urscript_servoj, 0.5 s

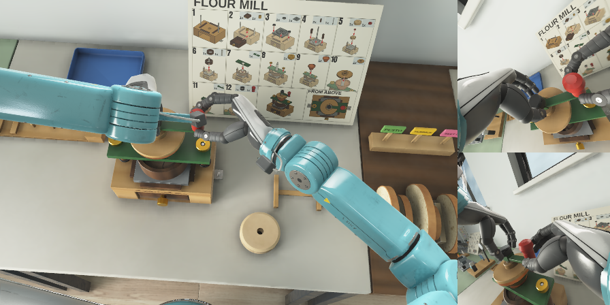R joints 41 51 -53 113 -111 16 -127, 474 -64 254, 0 91 -42, 97 11 24, 24, tips 15 26 124, 24 66 125, 6 65 125. L joints 109 12 -105 104 67 -88 112, 474 25 259, 0 0 -100, -95 -32 0, 39, tips 14 -19 124, 24 -74 125, 7 -74 125. Torso joints 407. Base. Camera 111 -128 918, 42 1 -91, 6 -100 2
servoj([0.7151, 0.8839, -0.9327, 1.9784, -1.9343, 0.2791, -2.2178]) # right
rq_move(192) # right
set_thumb([0.015, 0.026, 0.124]) # right
set_index([0.024, 0.066, 0.125]) # right
set_middle([0.006, 0.065, 0.125]) # right
servoj([1.9016, 0.2064, -1.8372, 1.8099, 1.1711, -1.5378, 1.9629]) # left
rq_move(150) # left
set_thumb([0.014, -0.019, 0.124]) # left
set_index([0.024, -0.074, 0.125]) # left
set_middle([0.007, -0.074, 0.125]) # left
set_torso([0.407])
set_base([0.000, 0.000, 0.0000])

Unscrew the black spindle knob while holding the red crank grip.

servoj([0.7154, 0.8842, -0.9347, 1.9768, -1.9318, 0.2766, -2.2210]) # right
rq_move(240) # right
set_thumb([0.016, 0.034, 0.123]) # right
set_index([0.023, 0.061, 0.124]) # right
set_middle([0.006, 0.063, 0.124]) # right
servoj([1.8657, 0.5113, -1.8267, 1.8863, 1.2537, -0.8870, 0.8301]) # left
rq_move(137) # left
set_thumb([0.015, -0.017, 0.124]) # left
set_index([0.024, -0.076, 0.125]) # left
set_middle([0.007, -0.076, 0.125]) # left
